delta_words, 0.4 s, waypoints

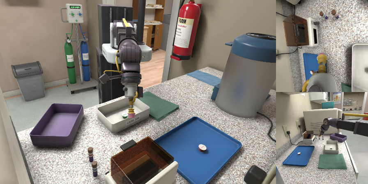R 0 329 443, 7 79 -61, -67 49 56, 0. Camera 1350, 3 49 87, 100 -6 0

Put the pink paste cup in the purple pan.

R left 152 down 5 away 37 tipaway 15 cw 1 tipleft 6
